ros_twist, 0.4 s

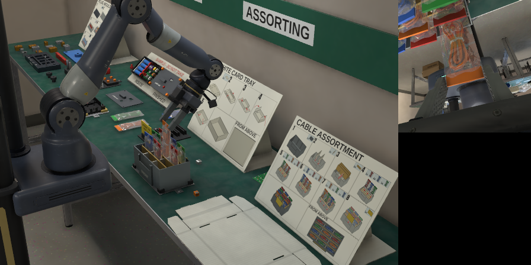R 386 -30 231, -68 4 -73, -6 -100 0, 55. Base. Camera -358 -1503 1000, 45 78 -44, 86 -51 0

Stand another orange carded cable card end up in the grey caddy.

twist: {linear: {x: -0.007, y: -0.003, z: -0.021}, angular: {x: -0.01, y: -0.01, z: 0.00}}
gripper: {position: 0.053}
cmd_vel: {linear: {x: 0.000, y: 0.000}, angular: {z: 0.000}}
